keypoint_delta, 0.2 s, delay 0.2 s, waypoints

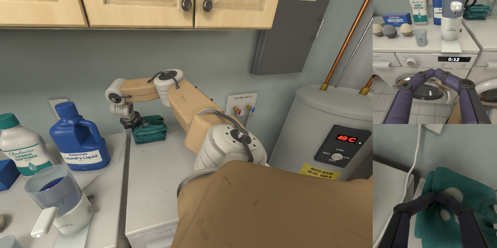R -270 423 674, -10 75 65, 85 -27 45, 0, tips 0 -8 145, 0 8 144. L -312 440 -38, -32 41 85, 93 0 36, 0, tips 0 7 145, 0 -7 147. Base. Head -75 32. Camera 500, 0 52 85, 100 0 0

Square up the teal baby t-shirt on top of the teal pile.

R500499501t500513493i500481491 L501500500498500500498500500t500497499i500504498 B500500500
